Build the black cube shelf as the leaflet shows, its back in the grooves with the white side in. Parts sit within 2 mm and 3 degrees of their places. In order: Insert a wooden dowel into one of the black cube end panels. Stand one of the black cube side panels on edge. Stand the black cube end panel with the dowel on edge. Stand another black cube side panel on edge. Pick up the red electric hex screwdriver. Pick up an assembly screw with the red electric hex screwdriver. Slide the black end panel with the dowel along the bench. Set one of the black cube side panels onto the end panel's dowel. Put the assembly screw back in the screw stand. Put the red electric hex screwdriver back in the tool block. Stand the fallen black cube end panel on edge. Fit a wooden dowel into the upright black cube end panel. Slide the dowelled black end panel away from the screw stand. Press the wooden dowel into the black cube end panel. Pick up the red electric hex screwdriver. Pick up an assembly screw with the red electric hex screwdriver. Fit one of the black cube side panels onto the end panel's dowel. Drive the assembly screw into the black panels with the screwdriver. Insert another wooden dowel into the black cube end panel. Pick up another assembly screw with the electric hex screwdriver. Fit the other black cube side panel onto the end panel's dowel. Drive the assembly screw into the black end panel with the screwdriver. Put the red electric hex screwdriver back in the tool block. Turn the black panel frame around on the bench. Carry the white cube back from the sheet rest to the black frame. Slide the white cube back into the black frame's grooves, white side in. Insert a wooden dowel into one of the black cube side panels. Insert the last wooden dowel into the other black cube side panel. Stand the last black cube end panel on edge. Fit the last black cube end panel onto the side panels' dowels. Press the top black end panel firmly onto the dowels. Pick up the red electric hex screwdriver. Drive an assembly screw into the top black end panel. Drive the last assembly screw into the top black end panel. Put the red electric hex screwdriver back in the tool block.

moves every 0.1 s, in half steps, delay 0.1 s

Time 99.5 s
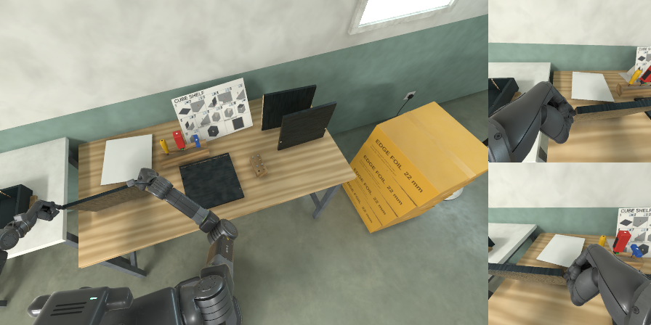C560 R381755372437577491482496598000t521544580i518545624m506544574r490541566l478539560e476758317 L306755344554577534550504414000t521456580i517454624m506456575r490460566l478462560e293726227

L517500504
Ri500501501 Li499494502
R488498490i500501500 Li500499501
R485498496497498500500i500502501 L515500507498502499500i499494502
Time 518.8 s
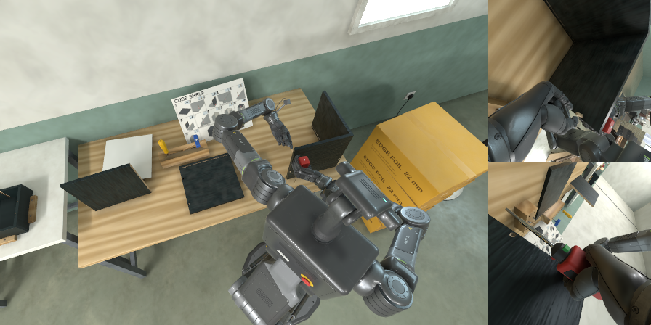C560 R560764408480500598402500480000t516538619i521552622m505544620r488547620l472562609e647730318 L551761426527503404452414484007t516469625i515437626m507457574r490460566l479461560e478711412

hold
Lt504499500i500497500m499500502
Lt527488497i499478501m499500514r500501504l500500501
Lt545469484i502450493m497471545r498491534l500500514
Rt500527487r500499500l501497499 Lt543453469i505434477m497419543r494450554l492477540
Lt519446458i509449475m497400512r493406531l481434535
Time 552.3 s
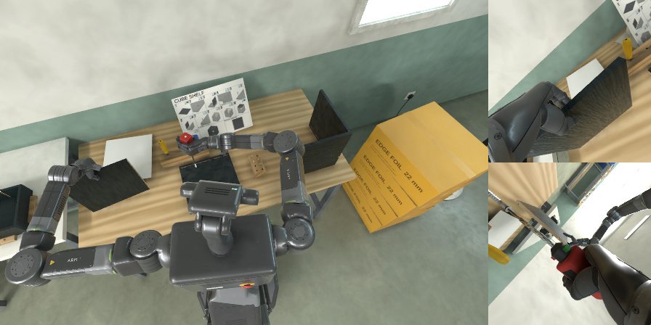C560 R424739418415497553447507415000t518538619i521550621m505543619r487548620l472563609e540700382 L336747379500600501529501404008t517468624i522444626m505446625r488449621l473450609e347699277

hold
hold
hold
hold
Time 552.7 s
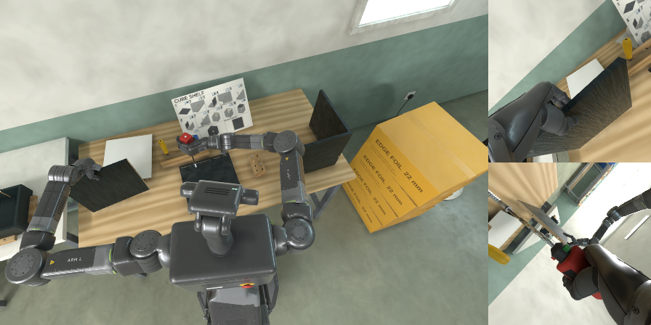C560 R424739418415497553447508415000t518538619i521550621m505543619r487548620l472563609e540700382 L336747379500600501529501404008t517468624i522444626m505446625r488449621l473450609e347699277

hold
Lt501455474
R505498494 L503482497
R511502486 L504462498
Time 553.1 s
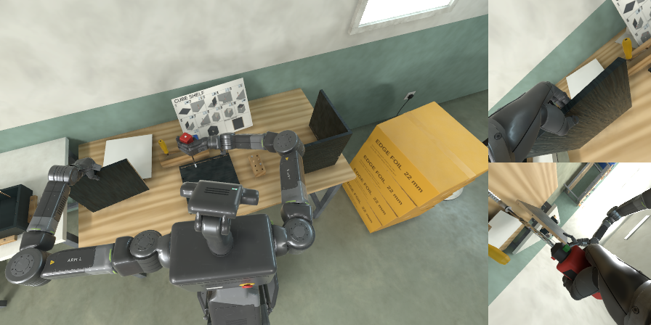C560 R424739418415497553447507415000t518538619i521550621m505543619r487548620l472563609e540700382 L336747379500600501529501404009t517469624i522444626m505446625r488449621l473450609e347699277

R521508474497502500500 L513444493
R527512463 L535432485
R534516455496502499500 L558436472
R535516454496502499500 L577450465
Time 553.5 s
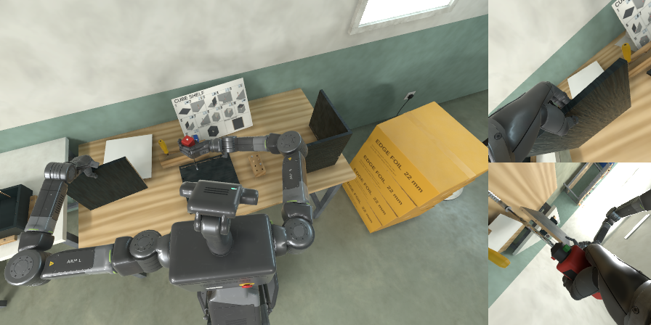C560 R427741414416497553446506416000t518538619i521550621m505543619r487548620l472563609e545702382 L338740379500600501529501404009t516469624i522444626m505446625r488448621l473450609e347698276

R535516454494502501500 L587466459e504500473
R532518454 L589474459
R531518455496500499500 L591474460
R531518455496500499500 L591474460
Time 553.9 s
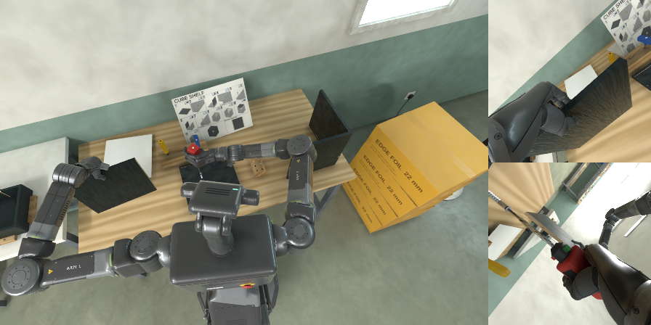C560 R433745406416498555445504416000t518538619i521550621m505543619r487548620l472563609e553706381 L353733372500600501529501404009t516469624i522444626m505446625r488448621l473450609e348698271

R532518454494502501500 L591474460t501455475i497528484l502501499
R534518455t500525490r501498499 L591474458
R532516457497502500500 L585474461
R526512464497500500500 L573478467
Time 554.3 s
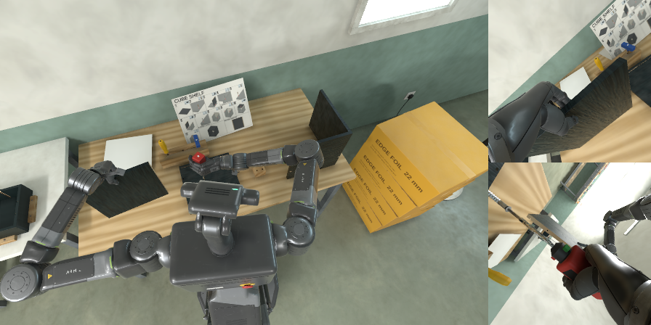C560 R439749397417499556444501417000t517538619i521550621m505543619r488547620l472563609e561711379 L370730364500600501529501404009t516469624i521445625m505446625r488448621l474450609e348697268

R519510474i498477487r501496498 L552484477
R508504486497500500500 L526488487
R504500495
hold
